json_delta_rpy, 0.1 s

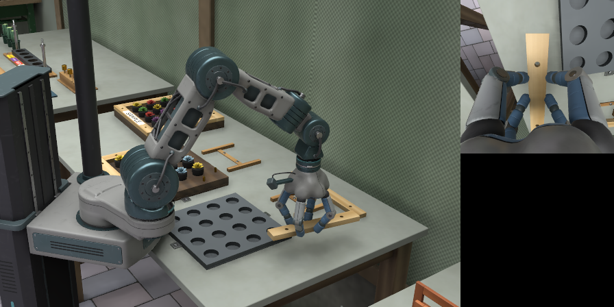R 528 136 85, 1 0 -100, 13 99 0, 48, tips 0 -33 157, 34 0 157, 0 34 157, -33 0 157. Base. Camera 670 -1202 894, -22 88 -42, 97 25 1

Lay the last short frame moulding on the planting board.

{"arm": {"position": {"x": -17.0, "y": 14.1, "z": 4.0}, "rotation": {"roll": 0.0, "pitch": 0.1, "yaw": 0.7}, "grip": 0.21}}
